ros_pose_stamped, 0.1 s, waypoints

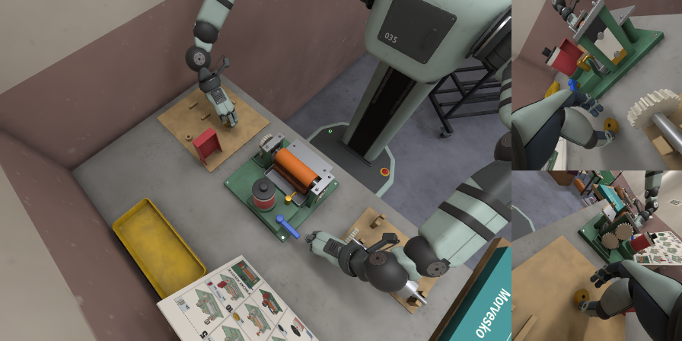R 519 -284 45, 2 -1 -100, 16 99 -1, 35, tips 13 15 105, 20 63 105, 5 63 106, -9 34 55. L 611 188 40, 1 -1 -100, -17 98 -1, 35, tips 13 -15 104, 20 -63 105, 6 -63 105, -8 -34 55. Base. Camera 779 164 715, -26 -34 -90, -72 69 -5
right_pose: {position: {x: 0.5190, y: -0.2843, z: 0.0447}, orientation: {x: 0.080, y: 0.997, z: -0.004, w: 0.009}}
right_gripper: {position: 0.0349}
right_thumb: {thumb_x: 0.0127, thumb_y: 0.0154, thumb_z: 0.1045}
right_index: {index_x: 0.0202, index_y: 0.0628, index_z: 0.1049}
right_middle: {middle_x: 0.0049, middle_y: 0.0631, middle_z: 0.1056}
right_ring: {ring_x: -0.0088, ring_y: 0.0337, ring_z: 0.0553}
left_pose: {position: {x: 0.6113, y: 0.1884, z: 0.0395}, orientation: {x: -0.087, y: 0.996, z: -0.003, w: 0.004}}
left_gripper: {position: 0.0354}
left_thumb: {thumb_x: 0.0127, thumb_y: -0.0151, thumb_z: 0.1045}
left_index: {index_x: 0.0204, index_y: -0.0629, index_z: 0.1050}
left_middle: {middle_x: 0.0056, middle_y: -0.0632, middle_z: 0.1051}
left_ring: {ring_x: -0.0082, ring_y: -0.0337, ring_z: 0.0553}
base: {forward: 0.0000, left: 0.0000, turn_left: 0.000}

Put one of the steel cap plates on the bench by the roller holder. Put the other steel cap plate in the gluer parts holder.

right_pose: {position: {x: 0.5195, y: -0.2356, z: 0.0968}, orientation: {x: 0.079, y: 0.997, z: -0.004, w: 0.007}}
right_gripper: {position: 0.0357}
right_thumb: {thumb_x: 0.0128, thumb_y: 0.0155, thumb_z: 0.1045}
right_middle: {middle_x: 0.0049, middle_y: 0.0625, middle_z: 0.1055}
right_ring: {ring_x: -0.0088, ring_y: 0.0339, ring_z: 0.0538}
left_pose: {position: {x: 0.5939, y: 0.1717, z: 0.0966}, orientation: {x: -0.092, y: 0.996, z: -0.004, w: 0.004}}
left_gripper: {position: 0.0350}
left_thumb: {thumb_x: 0.0126, thumb_y: -0.0155, thumb_z: 0.1044}
left_index: {index_x: 0.0203, index_y: -0.0635, index_z: 0.1050}
left_middle: {middle_x: 0.0057, middle_y: -0.0631, middle_z: 0.1051}
left_ring: {ring_x: -0.0082, ring_y: -0.0337, ring_z: 0.0554}
base: {forward: 0.0007, left: 0.0005, turn_left: 0.000}
